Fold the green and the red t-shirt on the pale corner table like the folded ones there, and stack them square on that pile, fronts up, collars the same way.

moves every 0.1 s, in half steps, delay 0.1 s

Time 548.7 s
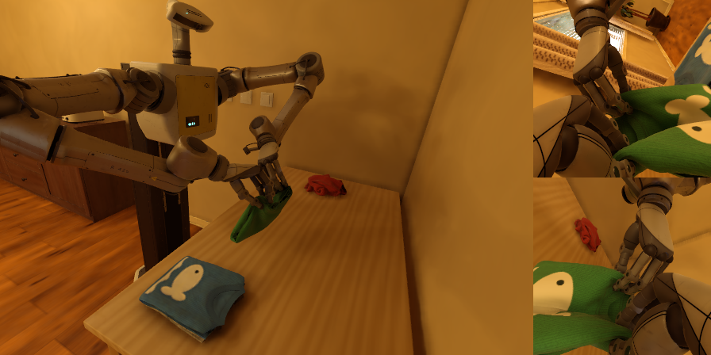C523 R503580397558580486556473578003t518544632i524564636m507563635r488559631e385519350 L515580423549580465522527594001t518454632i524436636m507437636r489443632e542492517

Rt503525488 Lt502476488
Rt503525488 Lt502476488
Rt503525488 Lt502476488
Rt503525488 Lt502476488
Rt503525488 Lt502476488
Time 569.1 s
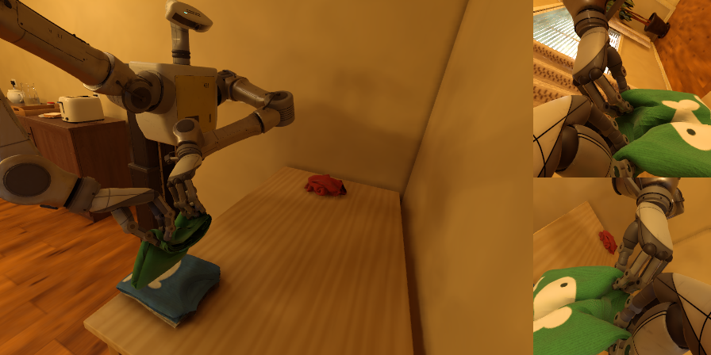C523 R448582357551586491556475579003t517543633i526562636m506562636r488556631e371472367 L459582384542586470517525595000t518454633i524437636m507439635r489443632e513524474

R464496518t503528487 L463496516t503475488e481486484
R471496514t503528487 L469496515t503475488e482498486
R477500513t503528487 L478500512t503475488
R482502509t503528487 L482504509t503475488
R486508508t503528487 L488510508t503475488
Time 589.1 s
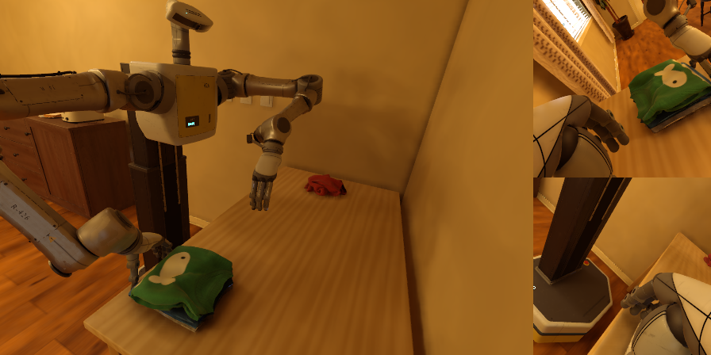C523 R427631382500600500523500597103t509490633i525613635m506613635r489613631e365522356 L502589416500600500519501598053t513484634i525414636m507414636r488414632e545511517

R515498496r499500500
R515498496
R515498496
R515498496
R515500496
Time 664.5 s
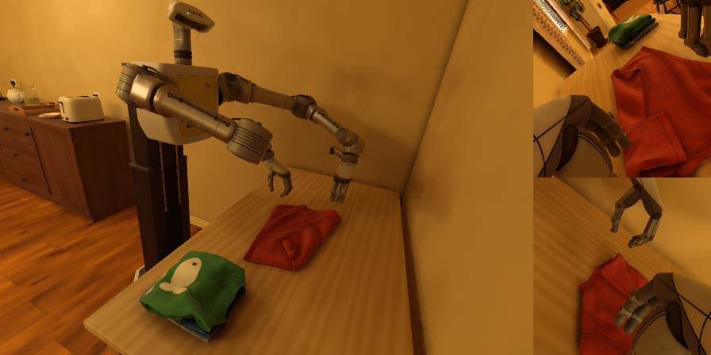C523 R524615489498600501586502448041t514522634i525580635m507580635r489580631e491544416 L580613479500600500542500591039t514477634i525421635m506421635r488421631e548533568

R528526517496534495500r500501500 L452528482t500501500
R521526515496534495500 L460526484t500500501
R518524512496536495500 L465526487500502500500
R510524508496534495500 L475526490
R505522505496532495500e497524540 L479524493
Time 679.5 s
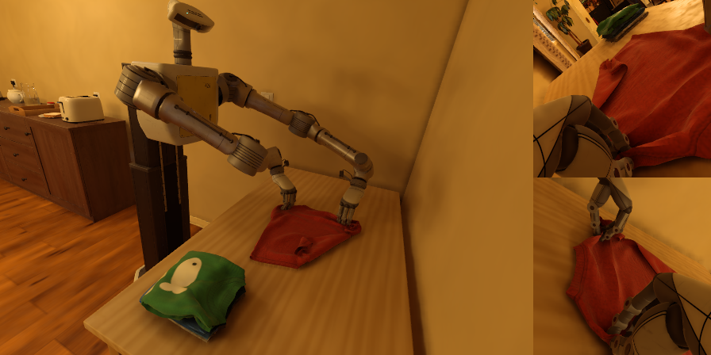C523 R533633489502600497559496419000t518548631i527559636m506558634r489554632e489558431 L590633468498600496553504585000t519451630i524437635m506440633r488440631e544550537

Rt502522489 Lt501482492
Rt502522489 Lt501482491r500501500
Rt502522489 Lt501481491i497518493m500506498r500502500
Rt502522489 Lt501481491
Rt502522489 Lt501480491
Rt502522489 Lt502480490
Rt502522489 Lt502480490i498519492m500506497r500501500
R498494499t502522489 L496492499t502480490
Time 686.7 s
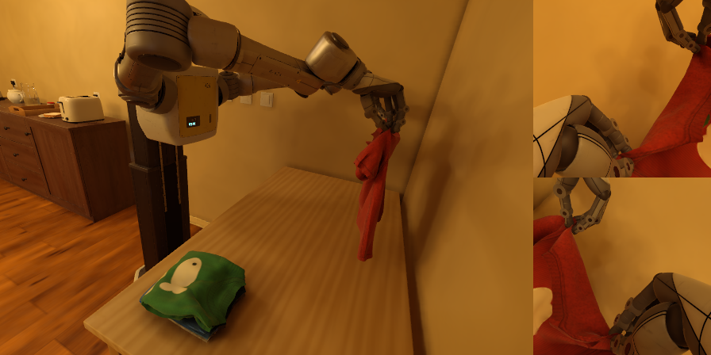C523 R578525402540590480590466527000t519549631i525560636m506557634r489554632e454486367 L604525454539590481449539577000t519451631i525437635m507441634r489444631e548500570

Rt502522489 Lt502480490
Rt502522489 Lt502480490
Rt502522489 Lt502480490
Rt502522489 Lt502480490
Rt502522489 Lt502480490
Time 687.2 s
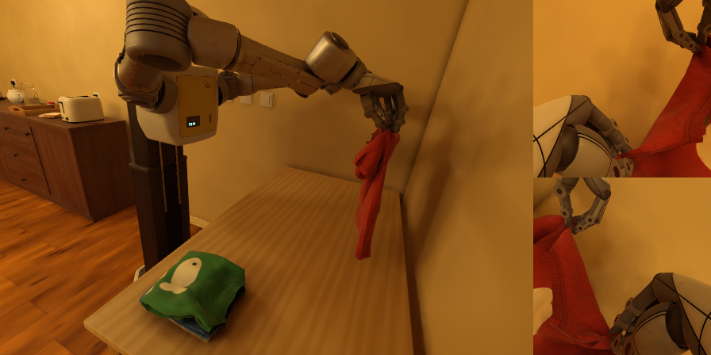C523 R578525402540590480590466527000t519549631i525560636m506557634r489554632e454486367 L604525455540590481449539577000t519451631i525437635m507441634r489444631e548500570

Rt502522489 Lt502480490
Rt502522489 Lt502480490
Rt502522489 Lt502480490
Rt502522489 Lt502480490
Rt502522489 Lt502480490
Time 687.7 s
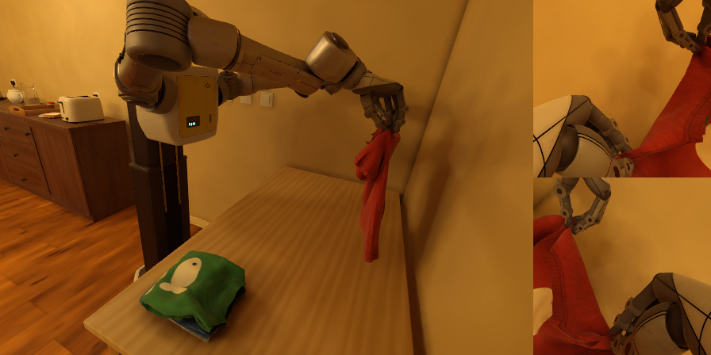C523 R578525402540590480590466527000t519549631i525561636m506557634r489554632e454486367 L604525455540590481449539577000t519451631i525437635m507441634r489444631e548500570

Rt502522489 Lt502480490
Rt502522489 Lt502480490
Rt502522489 Lt502480490
Rt502522489 Lt502480490
Rt502522489 Lt502480490
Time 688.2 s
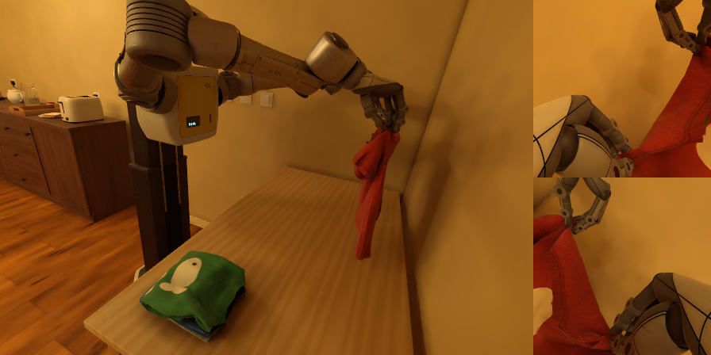C523 R578525402540590480590466527000t519549631i525561636m506557634r489554632e454486367 L604525455540590481449539577000t519451631i525437635m507441634r489444631e548500570

Rt502522489 Lt502480490
Rt502522489 Lt502480490
Rt502522489 Lt502480490
Rt502522489 Lt502480490
Rt502522489 Lt502480490
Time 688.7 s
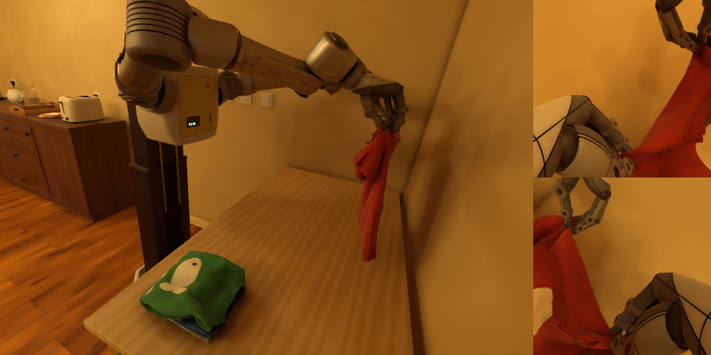C523 R578525402540590480590466527000t519549631i525561636m506557634r489554632e454486367 L604525455540590481449539577000t519451631i525437635m507441634r489444631e548500570

Rt502522489 Lt502480490
Rt502522489 Lt502480490
Rt502522489 Lt502480490
Rt502522489 Lt502480490
Rt502522489 Lt502480490
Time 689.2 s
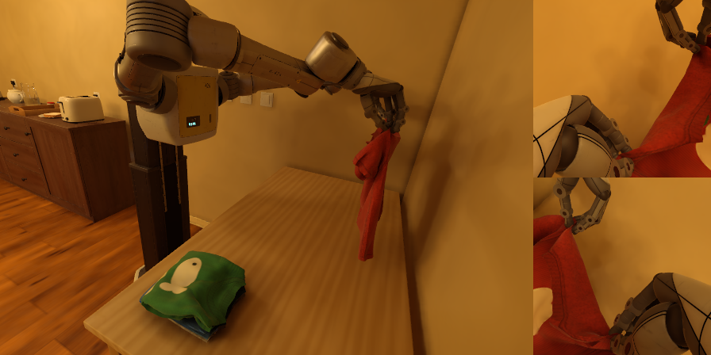C523 R578525402540590480590466527000t519549631i525561636m506557634r489554632e454486367 L604525455540590481449539577000t519451631i525437635m507441634r489444631e548500570

Rt502522489 Lt502480490
Rt502522489 Lt502480490
Rt502522489 Lt502480490
Rt502522489 Lt502480490
Rt502522489 Lt502480490
Rt502522489 Lt502480490
Rt502522489 Lt502480490
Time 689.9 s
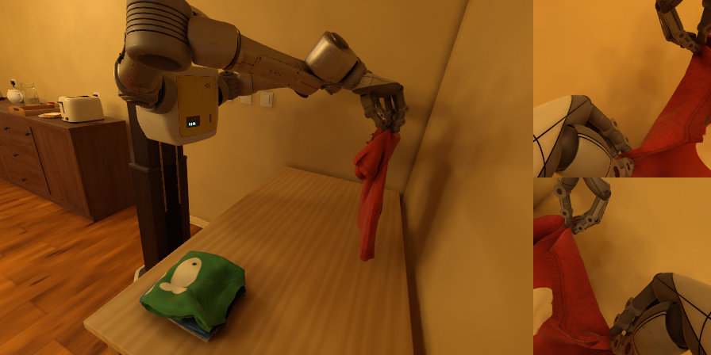C523 R578525402540590480590466527000t519549631i525561636m506557634r489554632e454486367 L604525455540590481449539577000t519451631i525437635m507441634r489444631e548500570

Rt502522489 Lt502480490
Rt502522489 Lt502480490
Rt502522489 Lt502480490
R496510501501500502500t502522489 L496510501501500502500t502480490
R494524502504500505500t502522489 L494524502504502505500t502480490
R492534502504498507500t502522489 L490536503504502507500t502480490
R488538503504498505500t502522489 L488538503504502505500t502480490e501506498
R483540505502500506500t502522489 L485540506504502505500t502480490e502512499
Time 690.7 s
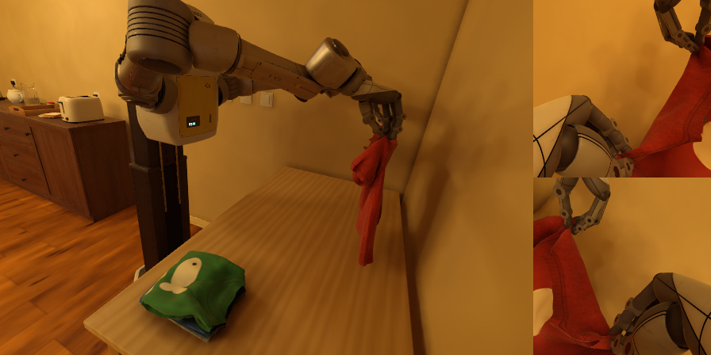C523 R577531402536591482591469527000t519549631i525561636m506557634r489554632e454489367 L602532455536592482449535578000t519451631i525437635m507441634r489444631e548501570

R479542506502500508500t502522489 L481540507504502505500t502480490e501514504
R479542508504500507500t502522489 L480542510504502507500t502480490e501516504
R479546508504500507500t502522489 L478544510504502507500t502480490
R474548509502500508500t502522489 L474546511505504509500t502480490
R468550511503498510500t502522489 L470550512505504509500t502480490
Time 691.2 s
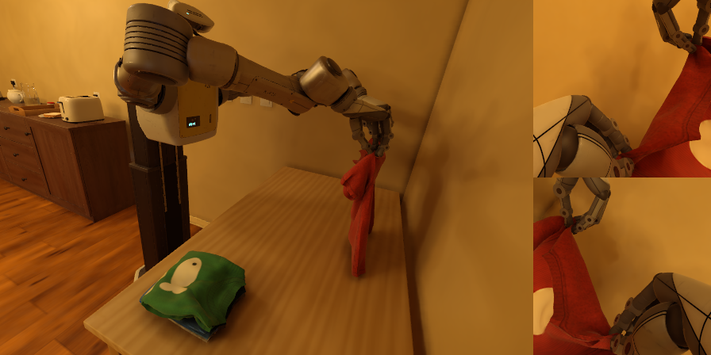C523 R572543404530594485593474526000t519549631i525561636m506557634r489554632e453494365 L597543457530594485449529581000t519451631i525437635m507441634r489444631e548505572

R461552515505496511500t502521489e496516493 L461552517507504509500t502480490
R453556519505496511500t502521489e494512493 L454556521507504511500t502480490
R446560523505496511500t502521489e491520490 L446558523505504511500t502480490
R443560526503496512500t502522489 L443560526505504511500t502480490
R441560527503496512500t502522489 L439562527507504511500t502480490
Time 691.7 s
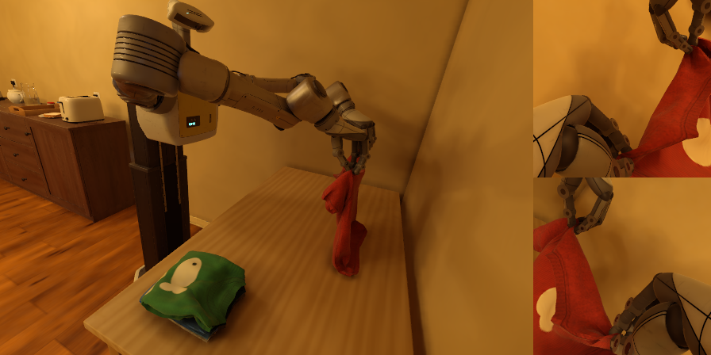C523 R560558410522597489594482528000t519549631i525561636m506557634r489554632e450498362 L586558463521597489450521584000t519451631i525437635m507441634r489444631e547510578

R437562528505496511500t502521489 L437562528507504511500t502480490
R437564528506496513500t502521489 L437560528507504511500t502480490
R439560527506496513500t502521489 L439560527505504511500t502480490
R441560527505496511500t502521489 L441560527506504513500t502480490
R443560526506496513500t502521489e492524494 L443560526506504513500t502480490e492518510
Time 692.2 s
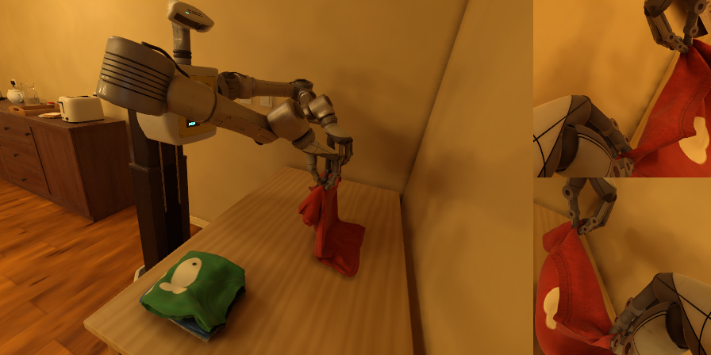C523 R544574417513599494595490531000t519550631i525561636m506557634r489554632e445507358 L570575470512599493451512586000t519451631i525437636m507441634r489444631e545517584

R442560524506496513500t502521489e495522495 L443558526508504512500t502480490
R441558527506496513500t502521489 L441560527508504512500t502479490
R439560527506496513500t502521489 L439560527506504513500t502479490
R441560527506494513500t502522489 L439560527506504513500t502479490
R441558529506496513500t502522489 L440558529506504513500t502480490
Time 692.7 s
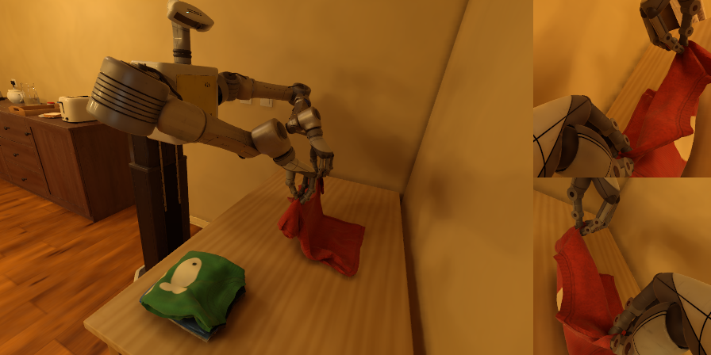C523 R529590424502600499594499534000t519549631i525560636m506557634r489554632e443514357 L555590477501600499453501588000t519451631i525437636m507441634r489444631e543523588

R440558529506496513500t502522489 L439556527506504513500t502479490
R439554527506496513500t502522489 L441552527506504513500t502479490
R440552525506496513500t502522489r500499500e496526499 L441550527508504512500t502479490
R443548526508496512500t502522489 L443548526508504512500t502479490m499507497
R443548528508494512500t502522489 L443546526506504513500t502479490
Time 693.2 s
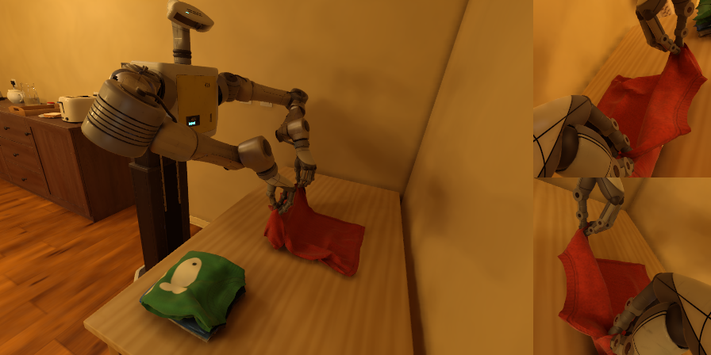C523 R514605431491599504593507537000t519549631i525561636m506557634r489553632e440523356 L540604485490599505457491590000t519450631i525437636m506440634r489444631e540530591

R443546528507494511500t502522489 L443546526505502511500t502479490e492522510
R443546526505496511500t502522489 L443546528505502511500t502479489r500501500
R445542526505496511500t502522489 L443542526505502511500t502479489i497520492
R445540526507494511500t502521489 L445540526505504511500t502479489
R447534525507494511500t502522489 L447534525505504511500t502479489
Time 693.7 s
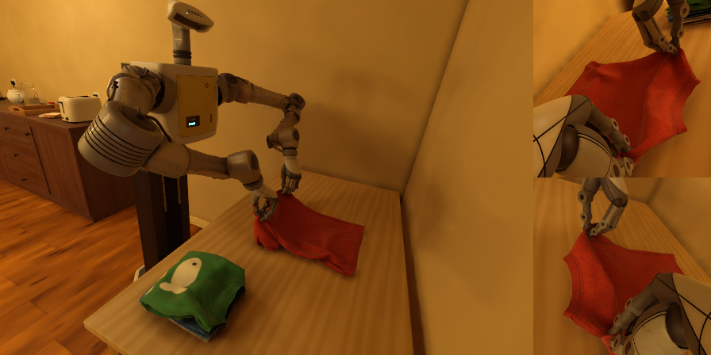C523 R500616439481598509590514542000t519549631i525560636m506557634r489553632e438532356 L525616492481598510460483590000t519450631i525437636m506441634r489445631e538537594

R448528523505496511500t502522489 L448528523504502513500t502479489
R454520521505496511500t502522489e501510502 L452520522503502512500t502479489
R456518520507496511500t502522489e498508501 L456518520505500509500t502479489
R460514519507496509500t502522489e496508499 L460514519505500509500t502479489
R460512519505496509500t502522489e498508501 L461512517505500509500t502479489
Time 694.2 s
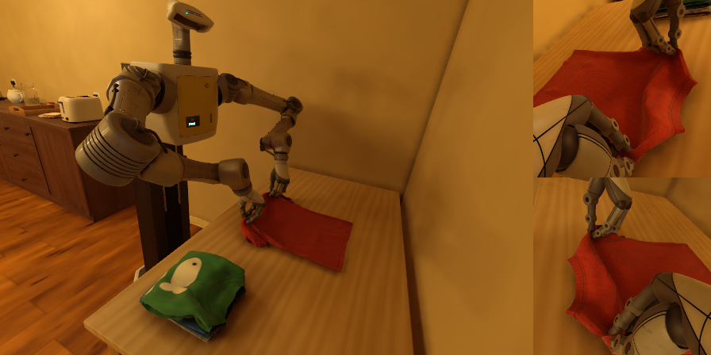C523 R488622444472595514587519546000t519549632i525560636m506557634r489553632e436536356 L513622498472595513463476590000t519450631i525437636m505441634r489445631e535541597

R463508516505498509500t502522489e501506502 L463508516505500509500t502479489
R467506515505498509500t502522489e502502501 L467504515505500509500t502479489
R476504511504498505500t502522489e500502500 L476502511t502479489
Rt502522489e502500501 L489500505t502479489
Rt502522489 Lt502479489
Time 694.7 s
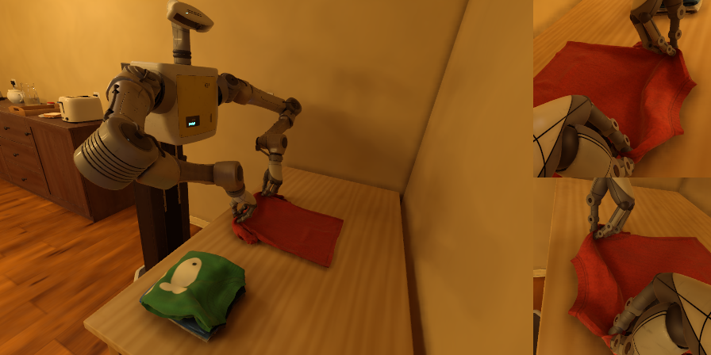C523 R481624448467593516585522548000t519550632i525560636m506557634r489553632e435537356 L507623501466593516465472589000t519450631i525437636m505441634r489445631e534542598

Rt502522489 Lt502479489
Rt502522489 Lt502479489
R498498501t502522489 Lt502479489
Rt502522489 Lt502479489
Rt502522489 Lt502479489
Rt502522489 Lt502479489
Rt502522489 Lt502479489
R496508501499500496500t502522489 L496508501499500498500t502479489
R492520502496500493500t502522489 L493518504498500494500t502479489
R488526503495500491500t502522489 L491526505495500491500t502479489
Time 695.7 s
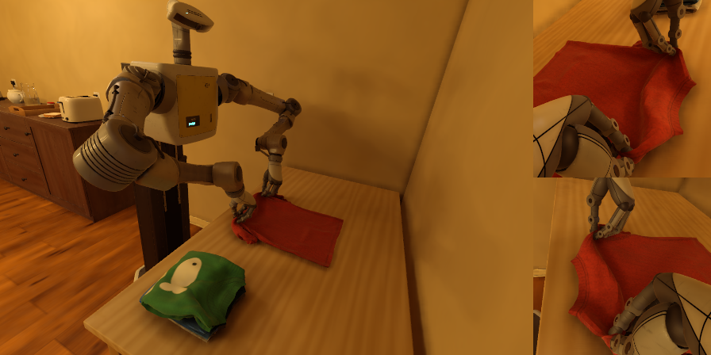C523 R481625448469594515585521548000t519550632i525561636m506558634r489553632e434540356 L506625501468593516464473589000t519450631i525437636m505441634r489445631e534544598

R488522503495500491500t502522489 L491524505495500491500t502479489
R488518503497500490500t502522489 L491518505495500491500t502479489
R490512503497500490500t502522489 L491510507495500491500t502479489
R492506500496500493500t501516492i497484493m501495498r500502500 L491506507496500493500t501484493i498517494m501505498r500499500
R492502500496500495500t500504499i499491497m501499500r500505500 L491502507498500494500t499497499i499509497m501501500r500496500
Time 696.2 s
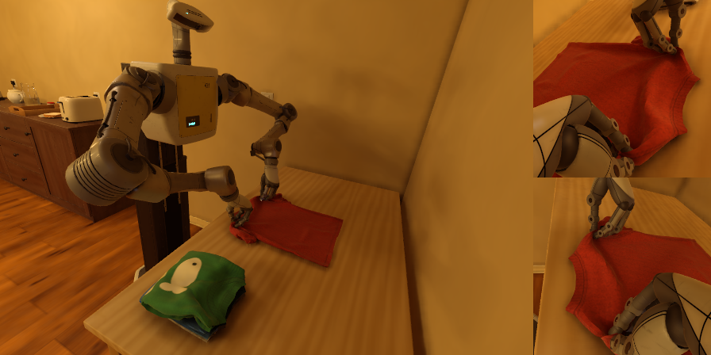C523 R479630448476596512587516547000t519549632i525561636m506558634r489553632e429547357 L505630502475596512462479590000t519451631i525437636m506441634r489445631e529550602

R492500500498500494500t498490502i500502499m501505501r500509500 L493500506498500494500t498511502i500500499m501495501r500491500
R490500501499500496500t498491503i500500499m500503501r500506500 L493498506496500495500t498509503i499502499m500498501r500495500
R491498498497500497500t498487503i499503499m500506501r500507500 L493498506496500495500t498514503i499498500m500494501r500494500
R491498498497500497500t499494501i500502500m500502500r500503500 L493498506t499506501i500498500m500498500r500498500
R491498496498500494500t499495500i500505500m500505500r500505500 L496500507499500496500t499506500i500495500m500495500r500495500
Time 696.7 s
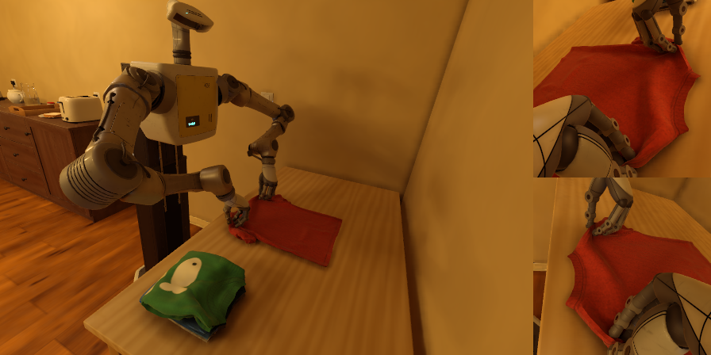C523 R477630448479597510587514547010t516537635i525563635m506563635r489563632e426549357 L504630504479597510461483591011t516464635i525437635m506436635r489436631e527552604

R492498494498500494500t500500499i500501500m500501500r500501500 L498500507498500494500t500499500i500499500m500500499r500499500
R493494491498498494500t500497500i500503500m500503500r500504500 L500494508496506495500t500502500i500497500m500497500r500497500
R493490489499494496500t500499500i500501500m500501500r500502500 L503488512495512497500i500499500m500499500r500499500
R491480484499492496500t499495500i500505500m500504500r500505500 L509480516495516497500t499505500i500496500m500495501r500495500e508454514
R492470479499492496500t500499500i500501500m500501500r500501500 L514470519495518497500t500501500i500499500m500499500r500499500e511442516
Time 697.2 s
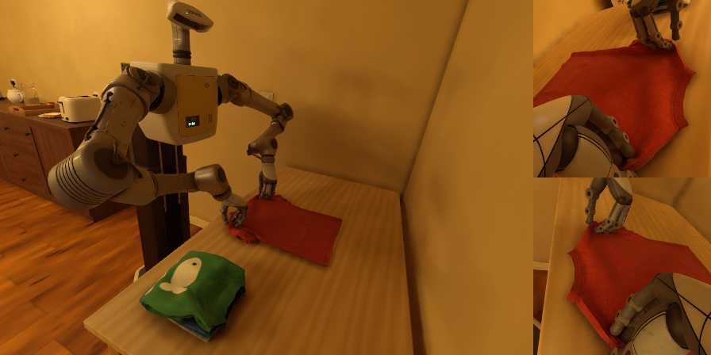C523 R476628445483598508586511550016t516535634i525567635m507567635r489567632e422547355 L505628506483598508467487594017t516466634i525432635m507433635r488432631e526548608

R493460473498494494500t499496500i500504500m500504500r500504500 L517458522495518497500t499503500i500497500m500496500r500496500
R492452469498494494500t500499500i500501500m500501500r500501500 L520452528495518497500t500501500i499500500m500499500r500499500
R491446467498492494500t499495500i500505500m500505500r500505500e482426480 L523446531495518497500t499504500i500497500m500496500r500496500
R493446467499492496500t499493500i500507500m500507500r500507500e485418483 L523446531495518497500t499506500i500494500m500494500r500494500e510396514
R495460474t498490500i500510500m500510500r500510500e490438488 L518462522498512499500t499509500i500490500m500491500r500491500e512412499
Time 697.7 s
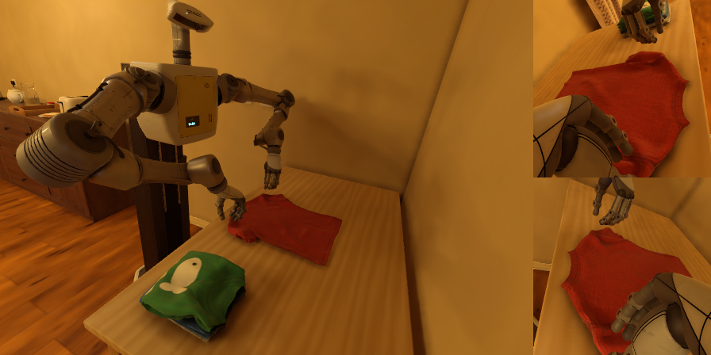C523 R474616437488599506583507555027t515529634i525572635m507573635r489573632e416532350 L511616513487599506483492598027t515471634i525428636m507428635r488427631e526527614

R497484488500498500500t498490500i500510500m500511500r500510500e496472495 L508482508t498511500i500489500m500489500r500489500
Rm500507500e504492499
Ri500504500
R498498501
hold
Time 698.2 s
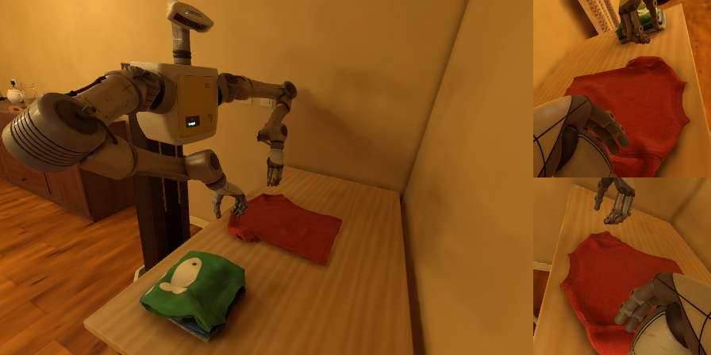C523 R474614436488599506583507556047t513519634i525583635m507583635r489583632e416528350 L512614514487599506485492599048t513482634i525417636m507417635r488416631e527522613

L498500501
hold
L499500502
hold
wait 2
R501500498499496498500 L513494472499502498500t500499500m500501500r500501500
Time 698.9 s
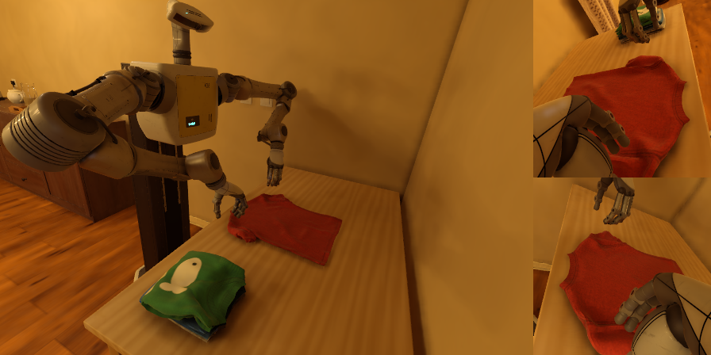C523 R474614435488599506583507556047t513519634i525583635m507583635r489583632e416528350 L512614514487599506485492599048t513482634i525417636m507417635r488416631e527522613

R505500496499492496500i500499500 L526488445497504497500i500501500
R509500493500490494500 L535486430496504495500
R509502495500490494500t500501500m500499500r500499500 L535486430496504495500t500499500m500501500r500501500
R507502496498492494500 L535488430498504494500
R506502498499492496500m500499500 L532490429498504494500i500501500m500501500r500501500
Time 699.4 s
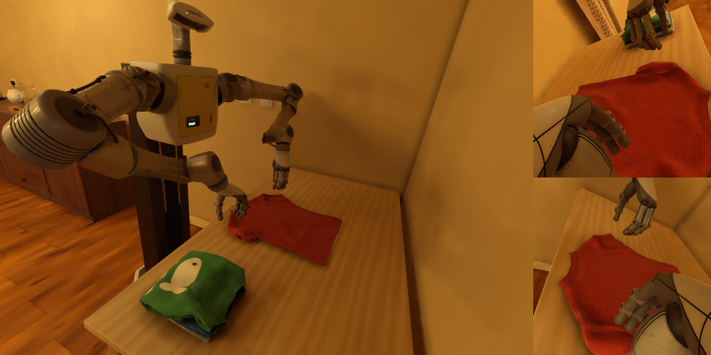C523 R476614434492600504578504562046t513519634i525582635m507582635r489583632e416527350 L520611498491599504488494599046t513480634i525418636m507418635r488417631e537524600

R505502496499490496500 L532492427496504495500e538502434
R507504496500490494500t500501500 L532492429496504495500t500499500r500501500
R507504496500490494500 L532494429496504495500m500501500
R505504496501490496500i500499500 L532496427496504495500t500499500i500501500r500501500
R505504496499490496500 L529496426496504495500
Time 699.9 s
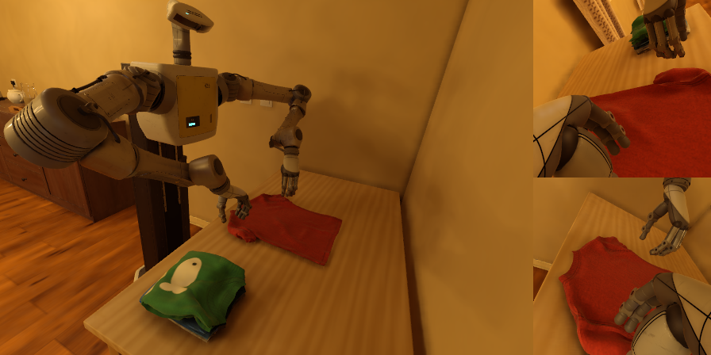C523 R479616433495600504573501569045t514520634i525582635m507582635r489582632e417526350 L529610479494600503492497600044t514480634i525419636m507419635r488419631e545524583

R505506496498490494500m500499500r500499500 L531498425496504495500
R506506498498490494500 L530500421
R504506499501490496500 L531502417499504496500
R504506499501492496500 L531502410e517492404
R503508497498492494500t500501500i500499500r500499500 L534506404499504498500
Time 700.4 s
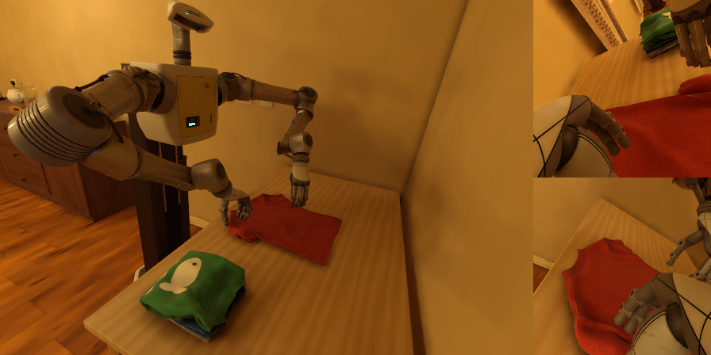C523 R480618432499600503566498575044t514520634i525581635m507581635r489582632e419525350 L537611457497600502495498600044t514479635i525420636m507420635r488419631e550524562

R504508499498490494500 L534510399499504498500
R504508499499490496500m500499500 L534514399497504497500
R504508499501492498500 L533516400497504497500
R504508501501492498500i500499500 L531518402499504498500
R504510501499492498500 L528518407499504498500
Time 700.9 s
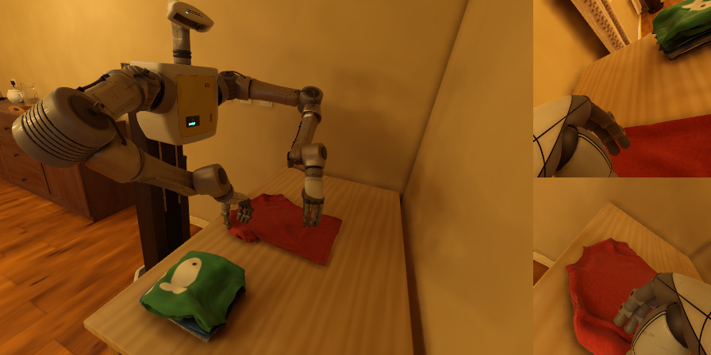C523 R482620431503600503560496580042t514521634i525580635m507580635r489581632e421525350 L546615431498600502499498600044t514479635i525420636m507420635r488419631e549522533

R504512501500492500500t500501500r500499500 L527520412499504496500e473492385
R504514501500494500500 L525520425
R505514503500494500500m500499500 L521520434499504496500
R503516503500494500500 L515520450
R501514502500492500500 L510520462497504497500
